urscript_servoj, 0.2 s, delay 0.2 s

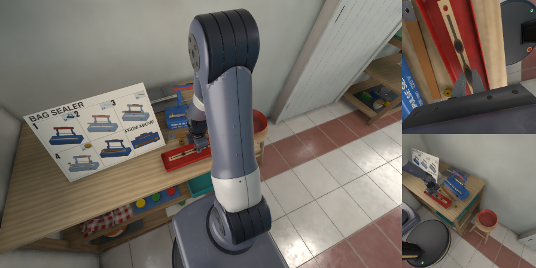R joints 2 37 114 0 29 -94, 394 -13 43, 0 0 -100, -100 -3 0, 17. Torso joints 488. Base. Head -22 54. Camera 8 127 724, 54 -22 -81, -37 -93 0
servoj([0.0414, 0.6401, 1.9856, 0.0049, 0.5115, -1.6443])
rq_move(216)
set_torso([0.488])
set_base([0.000, 0.000, 0.0000])
set_head([-0.3792, 0.9489])

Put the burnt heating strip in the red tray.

servoj([0.0408, 0.7171, 1.9821, 0.0054, 0.4362, -1.6439])
rq_move(255)
set_base([0.000, 0.000, 0.0001])
